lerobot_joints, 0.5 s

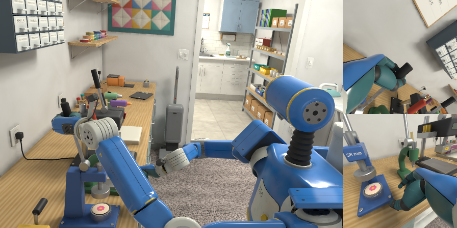R joints 40 57 -38 131 23 -86 125, 581 -151 73, 50 50 -71, 71 -71 0, 27, tips 15 18 124, 15 76 125, 6 44 75. L joints 81 21 -23 64 59 -48 97, 761 -99 387, 16 -99 -4, -96 -17 25, 0, tips 16 -41 122, 22 -57 127, 4 -47 122. Torso joints 508. Base. Camera 478 712 688, -4 -94 -33, -100 2 7
{"right_j1.pos": 40.4, "right_j2.pos": 57.2, "right_j3.pos": -37.9, "right_j4.pos": 131.0, "right_j5.pos": 23.5, "right_j6.pos": -85.6, "right_j7.pos": 125.1, "right_grip.pos": 28, "right_thumb_x.pos": 15.2, "right_thumb_y.pos": 17.9, "right_thumb_z.pos": 124.3, "right_index_x.pos": 15.0, "right_index_y.pos": 75.8, "right_index_z.pos": 125.5, "right_middle_x.pos": 6.2, "right_middle_y.pos": 43.5, "right_middle_z.pos": 74.6, "left_j1.pos": 81.1, "left_j2.pos": 21.3, "left_j3.pos": -23.5, "left_j4.pos": 63.8, "left_j5.pos": 59.2, "left_j6.pos": -48.1, "left_j7.pos": 97.5, "left_grip.pos": 0, "left_thumb_x.pos": 15.9, "left_thumb_y.pos": -40.5, "left_thumb_z.pos": 122.2, "left_index_x.pos": 21.9, "left_index_y.pos": -57.4, "left_index_z.pos": 126.7, "left_middle_x.pos": 4.4, "left_middle_y.pos": -46.8, "left_middle_z.pos": 121.7, "t1.pos": 507.5, "forward.pos": 0.0, "left.pos": 0.0, "turn_left.pos": 0.0}

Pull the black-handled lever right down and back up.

{"right_j1.pos": 49.1, "right_j2.pos": 45.6, "right_j3.pos": -43.5, "right_j4.pos": 115.2, "right_j5.pos": 19.8, "right_j6.pos": -83.5, "right_j7.pos": 122.6, "right_grip.pos": 28, "right_thumb_x.pos": 15.3, "right_thumb_y.pos": 17.0, "right_thumb_z.pos": 124.8, "right_index_x.pos": 15.3, "right_index_y.pos": 76.0, "right_index_z.pos": 125.8, "right_middle_x.pos": 6.1, "right_middle_y.pos": 43.6, "right_middle_z.pos": 74.7, "left_j1.pos": 81.0, "left_j2.pos": 21.4, "left_j3.pos": -23.6, "left_j4.pos": 64.0, "left_j5.pos": 58.9, "left_j6.pos": -48.1, "left_j7.pos": 97.6, "left_grip.pos": 51, "left_thumb_x.pos": 14.8, "left_thumb_y.pos": -16.0, "left_thumb_z.pos": 124.1, "left_index_x.pos": 20.7, "left_index_y.pos": -78.4, "left_index_z.pos": 125.5, "left_middle_x.pos": 4.3, "left_middle_y.pos": -76.9, "left_middle_z.pos": 125.1, "t1.pos": 508.2, "forward.pos": 0.0, "left.pos": 0.0, "turn_left.pos": 0.0}
